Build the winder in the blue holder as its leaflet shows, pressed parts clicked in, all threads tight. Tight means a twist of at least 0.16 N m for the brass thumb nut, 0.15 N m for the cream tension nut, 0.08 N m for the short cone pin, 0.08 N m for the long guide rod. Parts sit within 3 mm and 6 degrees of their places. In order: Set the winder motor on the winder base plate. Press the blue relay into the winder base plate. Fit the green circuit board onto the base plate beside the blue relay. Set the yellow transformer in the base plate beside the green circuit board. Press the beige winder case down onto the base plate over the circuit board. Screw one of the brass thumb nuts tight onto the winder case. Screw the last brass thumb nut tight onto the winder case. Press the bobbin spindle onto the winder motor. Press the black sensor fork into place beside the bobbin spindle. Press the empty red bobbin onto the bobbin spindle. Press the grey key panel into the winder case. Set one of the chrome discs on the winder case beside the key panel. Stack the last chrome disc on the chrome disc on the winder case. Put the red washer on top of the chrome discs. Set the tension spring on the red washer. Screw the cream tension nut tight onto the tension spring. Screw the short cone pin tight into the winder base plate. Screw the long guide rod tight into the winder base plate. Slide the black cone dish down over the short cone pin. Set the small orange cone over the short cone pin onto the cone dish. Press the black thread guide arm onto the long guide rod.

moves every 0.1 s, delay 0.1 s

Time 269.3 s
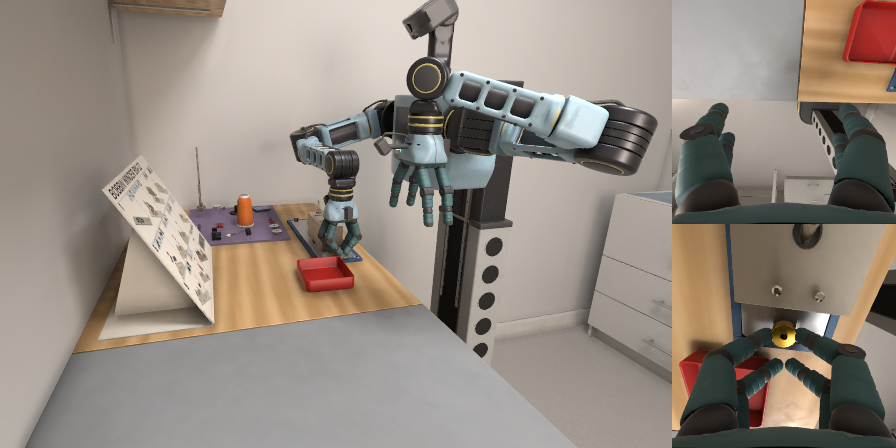C517 R509593499500600500594500533019t519483630i519517630m481507626r481494626e485534571 L543547429500600500469500595112t519566631i519434631m481434631r481566631e615514413

R493499501500552500500t500506498i500488496m500497499r500503499
R500499501500505500500t500499500i500501500m500503501r500497501
R507499501500460500500t500497500i500503500m500505501r500495501
R511499502500433500500t500497500i500503500m500505501r500495501
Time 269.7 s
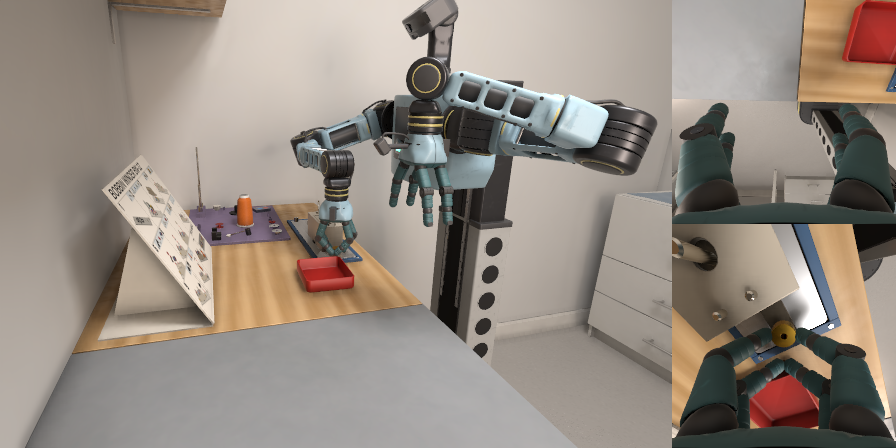C517 R507593498500600500598500482020t519482630i519518630m481507627r481493626e485537572 L543547429500600500469500595112t519566631i519434631m481434631r481566631e615514413

R512500505500424500500i500502500
R511500508500422500500
R507500506500448500500t500503500i500494499m500501502r500499502
R501499502500495500500t500514495i500477491m500485494r500515494
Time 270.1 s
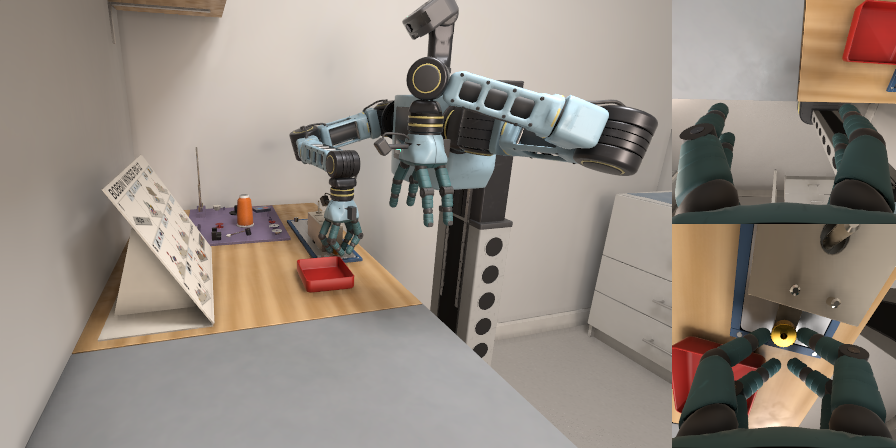C517 R511593499500600500576500565026t519479630i519521631m481511627r481489627e484533571 L543547429500600500469500595112t519566631i519434631m481434631r481566631e615514413

R495499497500540500500t500503501i500498500m500506503r500494503
R491499495500567500500t500507498i500487495m500493498r500507498
R489499497500576500500t500516493i500474487m500483491r500517491
R489500499500578500500t500515493
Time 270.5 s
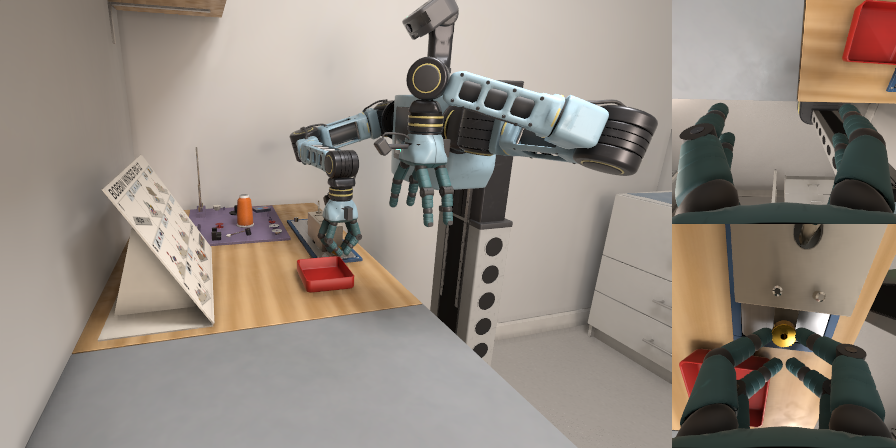C517 R510593499500600500594500533019t519482630i519518630m481508628r481493628e485534571 L543547429500600500469500595112t519566631i519434631m481434631r481566631e615514413

R493499501500552501500t500507497i500487495m500493496r500506496
R500499501500505501500t500499501i500501500m500504501r500496501
R507499501500460501500t500497501i500503500m500506501r500494501
R511499502500433500500t500496500i500504500m500507501r500493501
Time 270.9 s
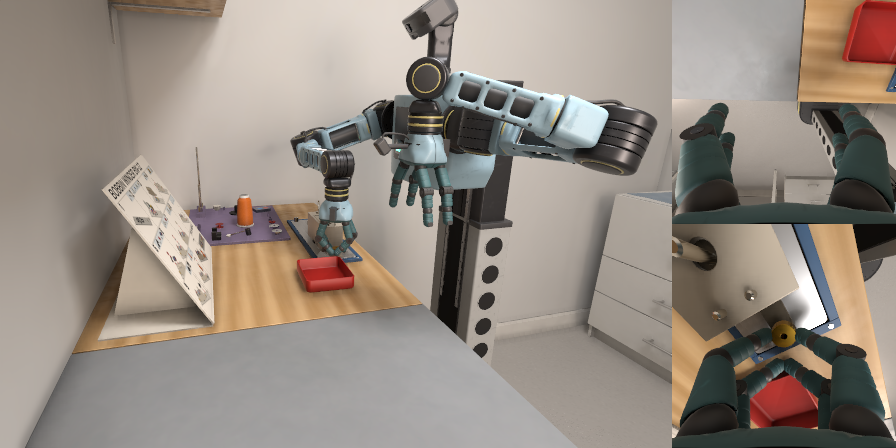C517 R507593498500600500599500488021t519481630i519519630m481507627r481493627e486537572 L543547429500600500469500595112t519566631i519434631m481434631r481566631e615514413

R512499505500424500500t500497500i500503500m500505501r500495501
R511500508500422500500
R507500506500449500500t500503500i500494499m500499501r500501501
R501500502500495500500t500515495i500476491m500482493r500518493
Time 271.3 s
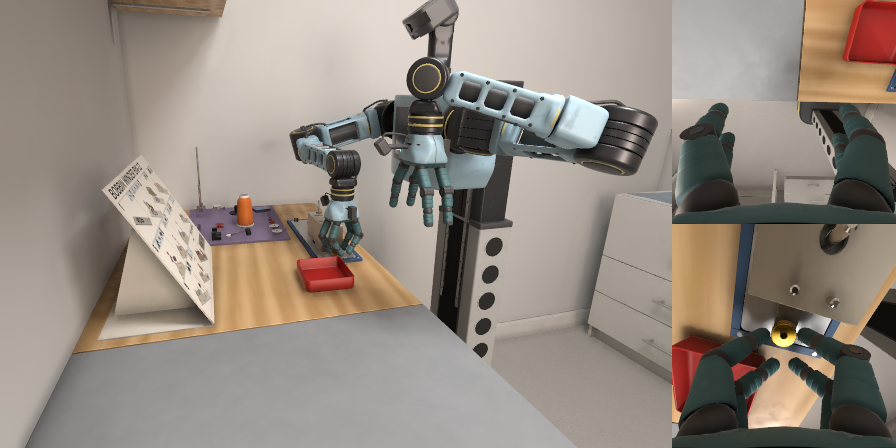C517 R511593499500600500576501565027t519478630i519522630m481513628r481487628e484533571 L543547429500600500469500595112t519566631i519434631m481434631r481566631e615514413

R495499497500540500500t500503501i500497501m500505503r500495503
R491499495500566500500t500506498i500489496m500494498r500506498
R491499496500563500500t500516493i500475488m500483490r500517490
R495500498499541500500t500517492i500473486m500479487r500521487
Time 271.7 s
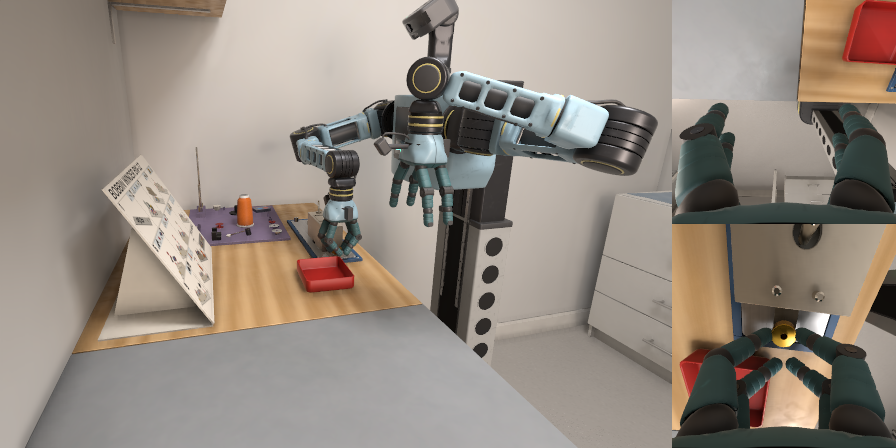C517 R510593499500600500594500533019t519482630i519518630m481508628r481492628e485534571 L543547429500600500469500595112t519566631i519434631m481434631r481566631e615514413

R498499500499519500500t500510496i500481492m500490495r500510495
Rt500506498i500486495m500495498r500505498
Rt500505499i500489496m500497499r500502499
Rt500504499i500491497m500499500r500501500
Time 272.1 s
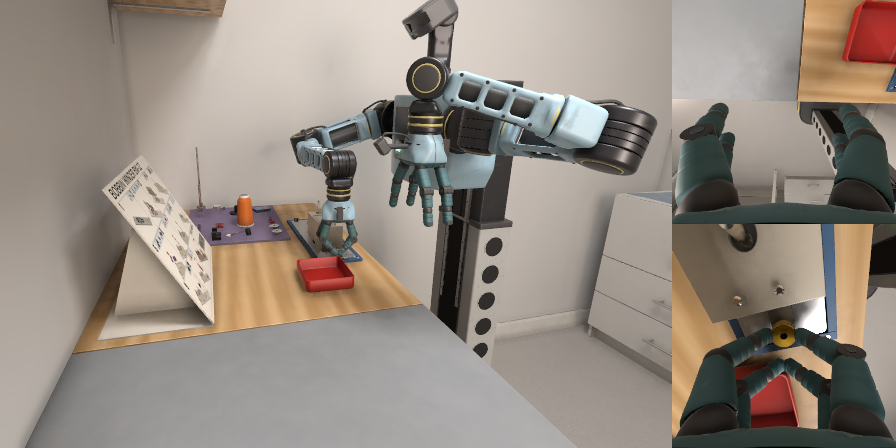C517 R508593498500600500600500508019t519482630i519517630m481506627r481493627e485536572 L543547429500600500469500595112t519566631i519434631m481434631r481566631e615514413

Rt500504499i500492497m500499500r500501500
Rt500503499i500493498m500501500r500499500
R500500501500504500500t500502499i500495498m500502500r500499500
R496500501500525500500r500498500
R493500502501541500500t500502500i500496499
R497499501501518500500t500501500i500499500m500499500r500500501
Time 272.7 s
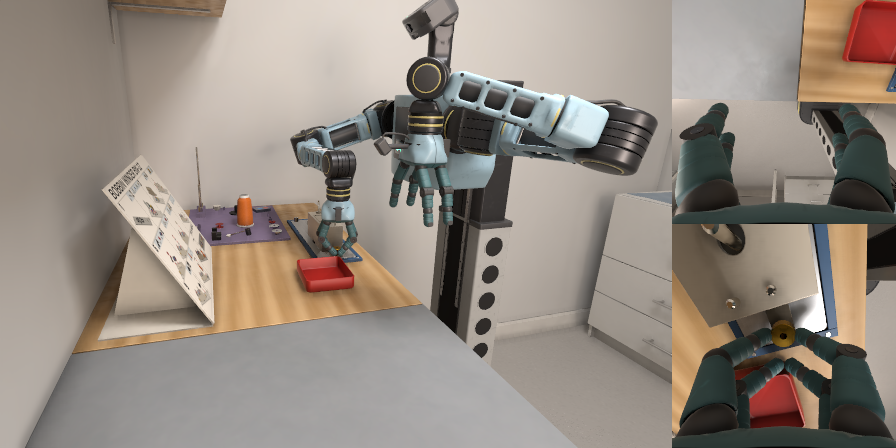C517 R508593498500600500600500495020t519481630i519518630m481508628r481492628e485536572 L543547429500600500469500595112t519566631i519434631m481434631r481566631e615514413

R503499501500478500500t500499500i500501500m500500501r500499500
R509500502500443500500t500497500i500503500m500503500r500498500
R511500504500428500500t500497500m500503500
R512500507500423500500t500499500r500498500
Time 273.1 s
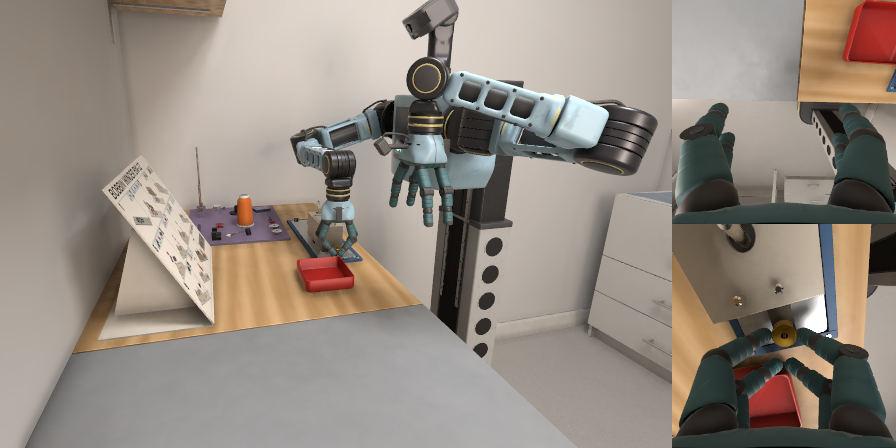C517 R509593498500600500599500516025t519479630i519521630m481509628r481490628e485536571 L543547429500600500469500595112t519566631i519434631m481434631r481566631e615514413

R510499508500430500500t500503501i500501501m500508503r500492503
R504499504500471500500t500503501
R498499499500519500500t500501501r500495503
R493499496500557500500t500503499i500491498m500493499r500507499
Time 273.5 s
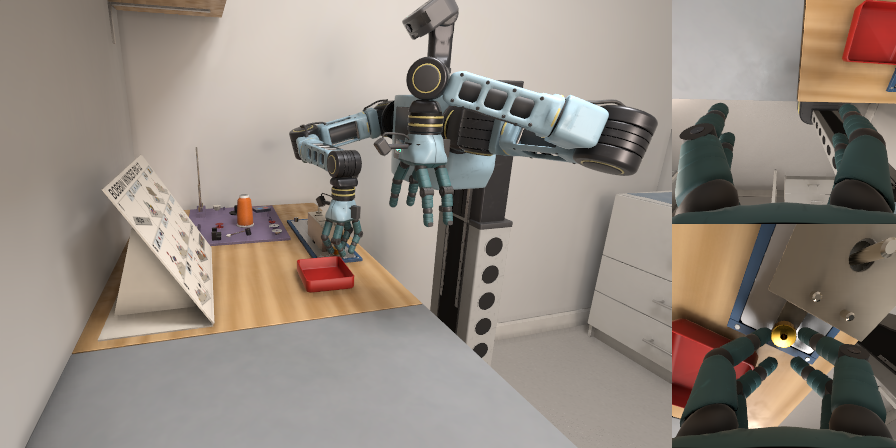C517 R511593500500600500571500571025t519481631i519522631m481516630r481484630e484532571 L543547429500600500469500595112t519566631i519434631m481434631r481566631e615514413

R491500496500573500500t500510496i500482494m500485494r500515494
R489500498500577500500t500501500i500497500m500502500r500498500
R490500500500570500500t500495501i500504501m500512502r500488502
R496500501499529500500i500505501
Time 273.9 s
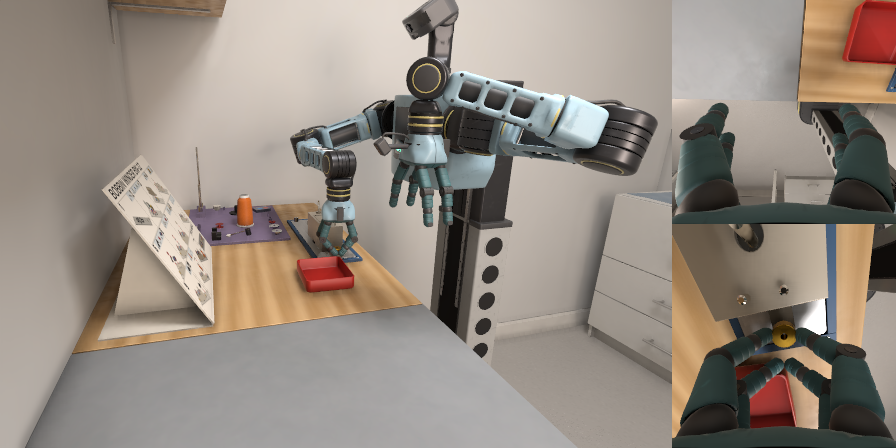C517 R508593499500600501600500500021t519481631i519519631m481511629r481489629e485535571 L543547429500600500469500595112t519566631i519434631m481434631r481566631e615514413

R503500501499481500500t500495500i500505500
R509499502500443500500t500498500i500502500
R512499503500427500500t500500499
R512499506500423500500t500501500i500499500
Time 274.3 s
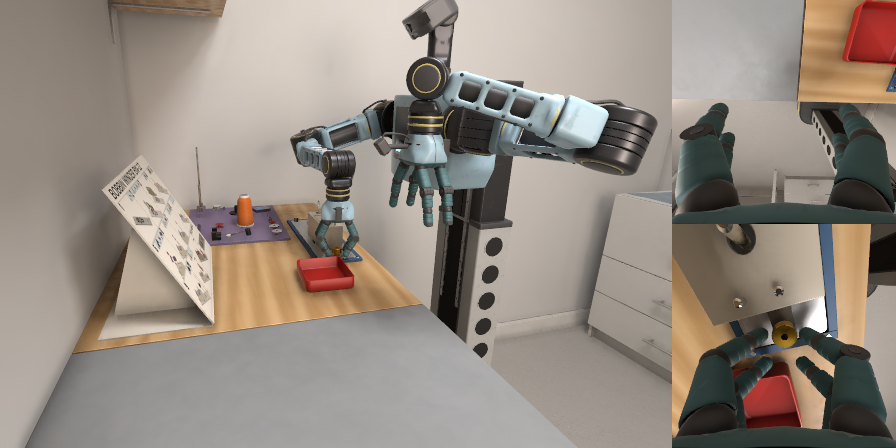C517 R509593499500600500599500516031t519476631i519523631m481522631r481478631e485536572 L543547429500600500469500595112t519566631i519434631m481434631r481566631e615514413

R510500507500430500500t500505500i500495500m500496500r500504500
R504499504500471500500i500495500
R498500500500519500500t500501500i500498500m500499500r500501500
R493499496500557500500t500507498i500489497m500489497r500511497
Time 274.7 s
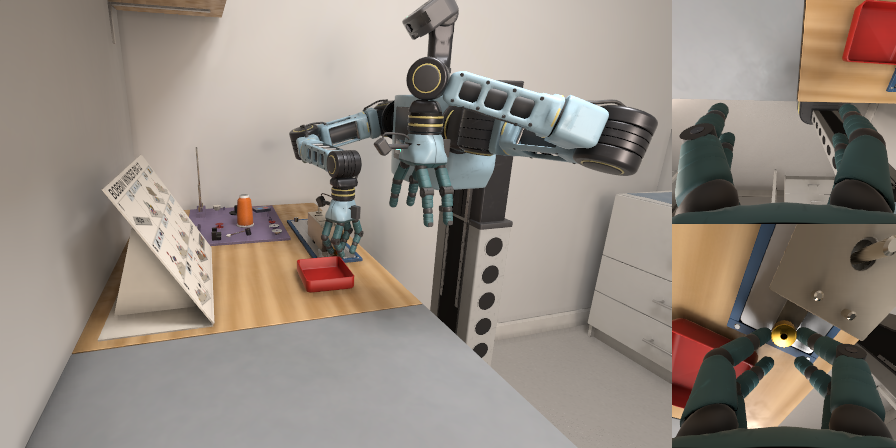C517 R511593500500600501571500571023t519480631i519520631m481519631r481481631e484532571 L543547429500600500469500595112t519566631i519434631m481434631r481566631e615514413

R490500496500573500500t500512496i500481493m500482493r500518493
R489500498500577501500t500513495i500479491m500480492r500520492
R490500500500570501500t500509497i500485494m500491496r500509496
R496499500499529501500t500502500i500495499m500504502r500496502
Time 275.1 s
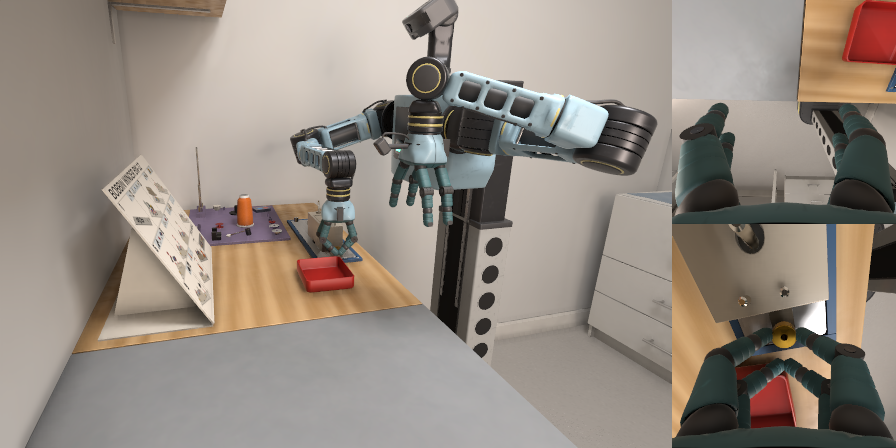C517 R508593499500600501599500511020t519482630i519518631m481506627r481494627e485535571 L543547429500600500469500595112t519566631i519434631m481434631r481566631e615514413

R503499500499481500500t500498500i500502500m500509503r500491503
R509499501499444500500t500496500i500504500m500511503r500489503
R511500503500428500500m500509502
R512499506500423500500t500498500
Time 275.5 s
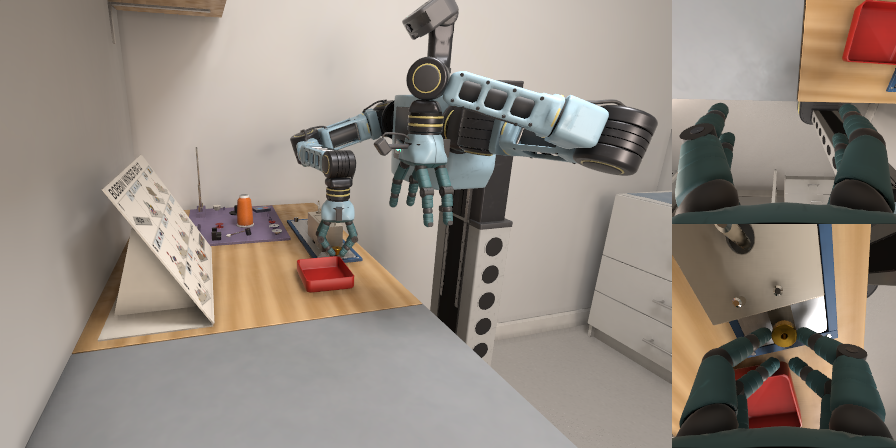C517 R509593498500600500599500516026t519479631i519521631m481514629r481486629e485536572 L543547429500600500469500595112t519566631i519434631m481434631r481566631e615514413

R510499508500430500500t500504500i500496500m500502501r500498501
R504499504500471500500t500507499i500488497m500491498r500509498
R498500500500519500500t500503500i500496500m500500501r500499501
R493500496500556500500t500506498i500489496m500491497r500509497
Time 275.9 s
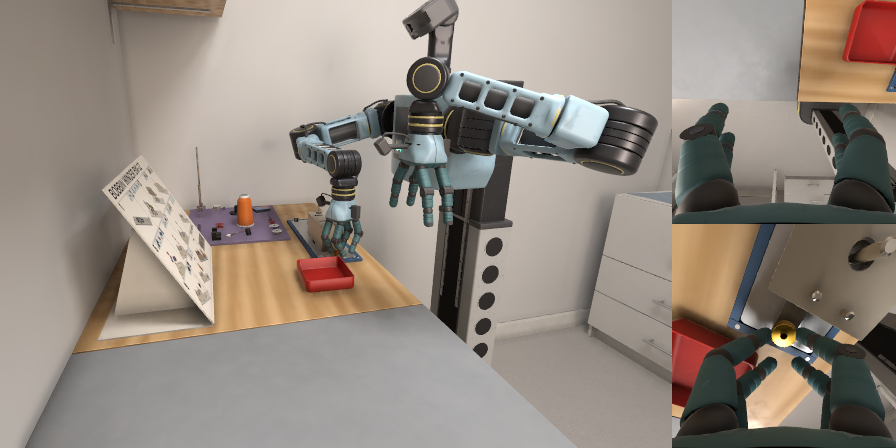C517 R511593500500600500571500571021t519481631i519518631m481514630r481486630e484532571 L544547429500600500469500595112t519566631i519434631m481434631r481566631e615514413

R490500496500572500500t500512495i500481492m500485493r500515493
R489500498500577500500t500511496i500482493m500486494r500514494
R489499500500570500500t500507498i500488496m500495498r500505498
R496499501500529500500t500502500i500496499m500503501r500498501
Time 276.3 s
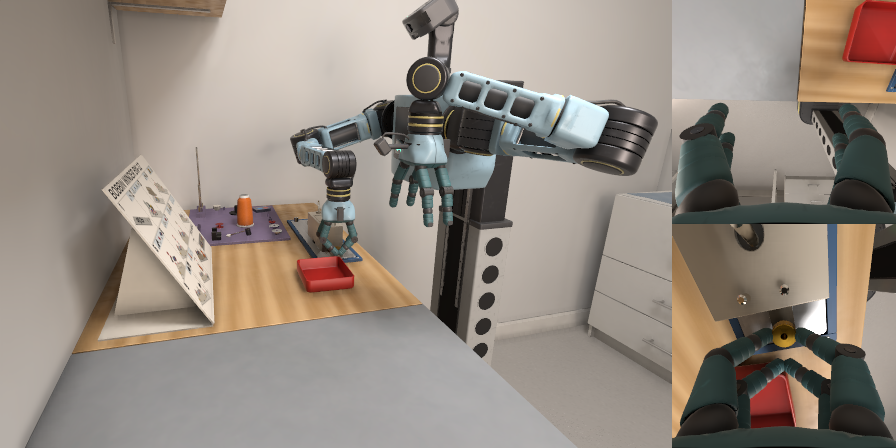C517 R508593498500600500600500500019t519482630i519518631m481506627r481494627e485535571 L543547429500600500469500595112t519566631i519434631m481434631r481566631e615514413

R503499501500482500500t500498500i500501500m500506502r500494502
R509500502500444501500t500496500i500503500m500508502r500492502
R512500503500428500500i500503500
R512500506500423500500t500498500
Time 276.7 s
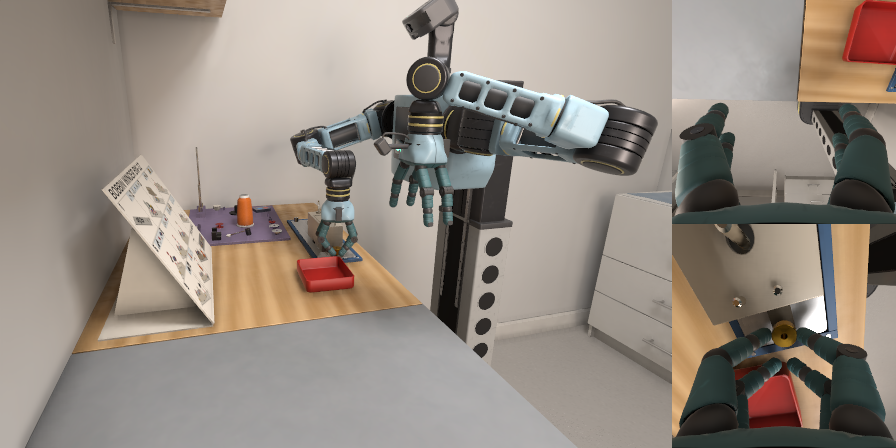C517 R509593499500600500599500516025t519479630i519521631m481512628r481488629e485536571 L543547429500600500469500595112t519566631i519434631m481434631r481566631e615514413

R510499508500430500500t500503501i500500501m500505502r500495502
R504499504499471500500t500506499i500489497m500494499r500506499
R498499499500518500500t500503501i500496500m500503502r500497502
R493499496500556500500t500507498i500487496m500490497r500510497
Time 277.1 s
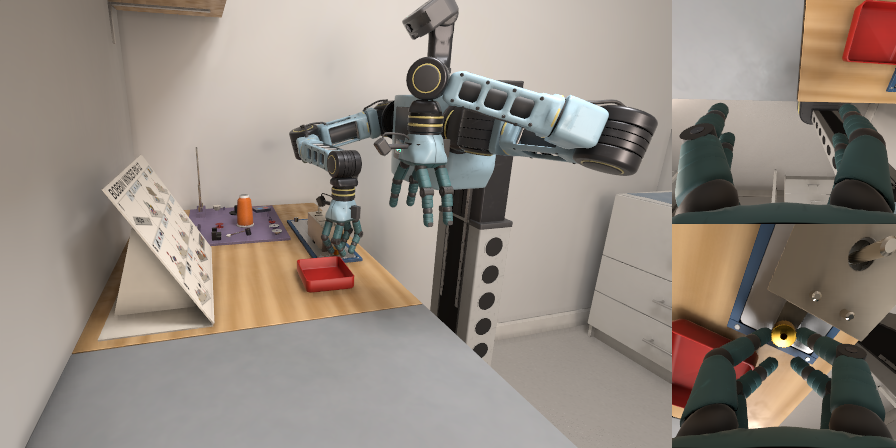C517 R511593500500600500571500571021t519481631i519518631m481513629r481487629e484532571 L543547429500600500469500595112t519566631i519434631m481434631r481566631e615514413

R491499496500568500500t500509496i500485494m500488495r500512495
R493500497500553500500t500507497i500488495m500491496r500509496
Rt500506499i500490497m500498500r500502500
Rt500504500i500492498m500502502r500498502
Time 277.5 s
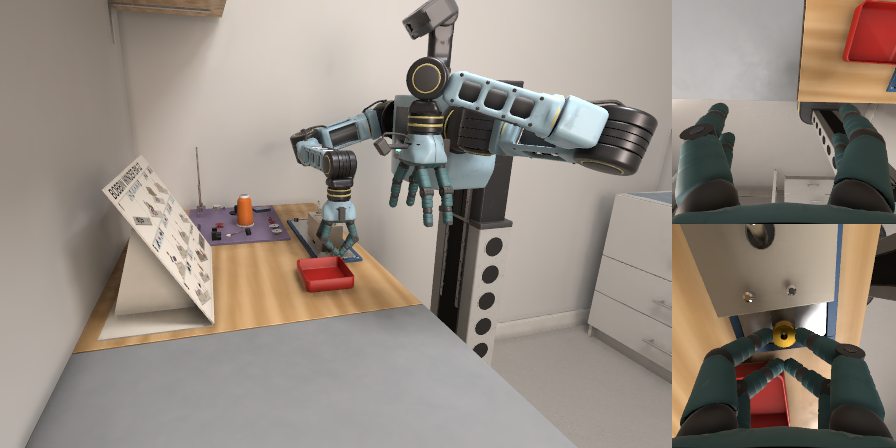C517 R508593499500600501599500513019t519482630i519518631m481507627r481494627e485535571 L543547429500600500469500595112t519566631i519434631m481434631r481566631e615514413

Rt500503500i500494499m500503502r500497502
Ri500495499m500504502r500496502
Rt500502499i500496499m500504501r500496501
Rm500504501
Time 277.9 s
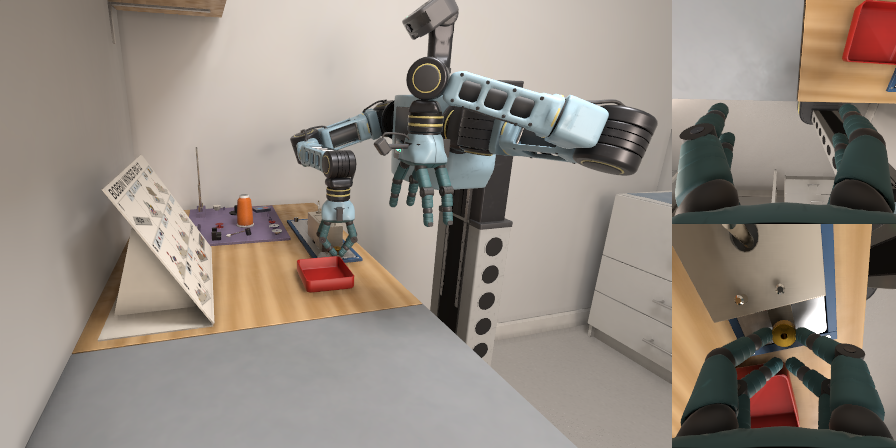C517 R508593498500600501600500508021t519482631i519519631m481510629r481490629e485536571 L543547429500600500469500595112t519566631i519434631m481434631r481566631e615514413

Rt500501500i500497499r500497501
R498500501499513500500m500502501
R495500502499537500500m500502501r500498501
R495500502499533500500t500501500i500499500m500501500r500499500
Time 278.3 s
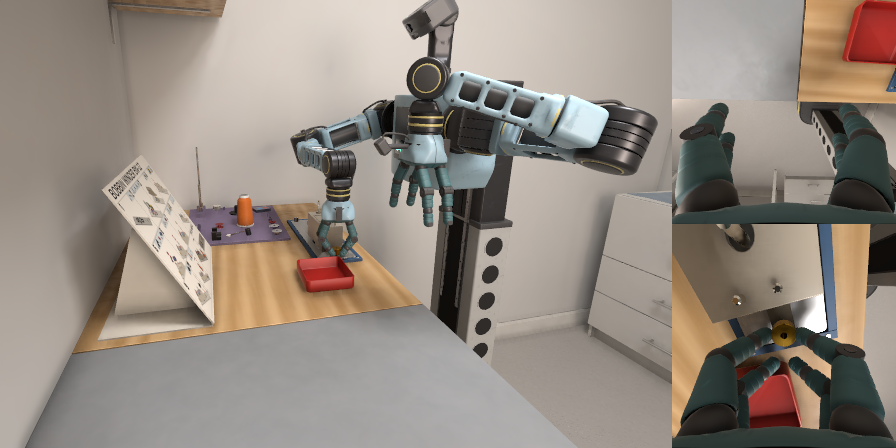C517 R508593498500600500600500502021t519481631i519519631m481513630r481487630e485536571 L543547429500600500469500595112t519566631i519434631m481434631r481566631e615514413

R501500501499499500500t500500499i500499500m500499500r500501500
R507500502500459501500t500498499i500502500m500501499r500499499
R511500503500433501500t500496500i500504500m500504500r500497500
R512499505500425501500t500496500i500504500r500496500
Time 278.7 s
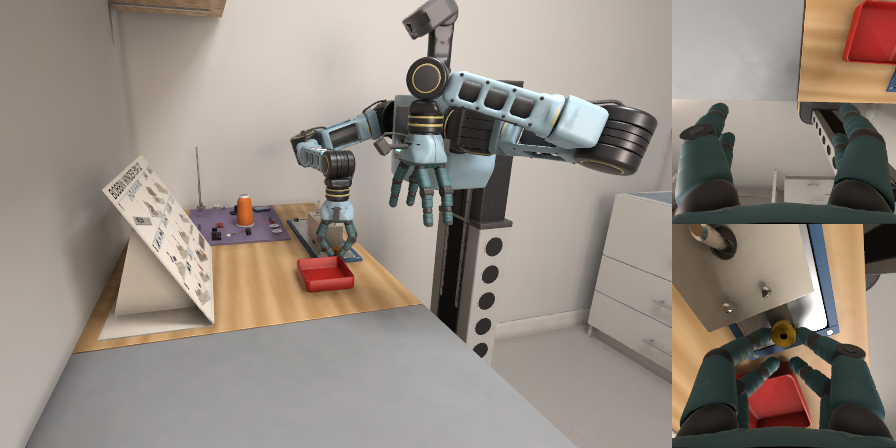C517 R508593498500600500600500505024t519480631i519520631m481514630r481487630e485536572 L543547429500600500469500595112t519566631i519434631m481434631r481566631e615514413

R511499507500422500500t500499500i500502500m500506500r500494500
R507499506500449500500t500502500i500495499m500498500r500501500
R501500502500495500500t500511497i500482494m500485495r500514495
R495499497500540500500t500503499i500494498m500497499r500503499
